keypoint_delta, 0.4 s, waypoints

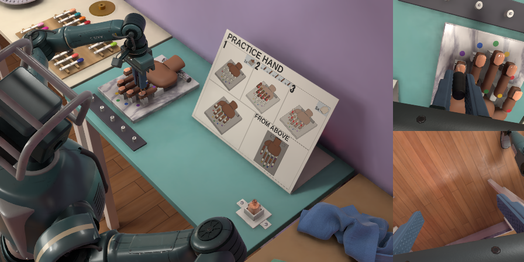R -110 1095 305, 0 100 0, -41 0 91, 110. L -208 1155 1344, -1 100 0, -64 -1 77, 18. Base. Camera 2045, -2 72 70, 100 3 0

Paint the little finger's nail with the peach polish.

R500500500 L496503495505500493493500509 B500500500
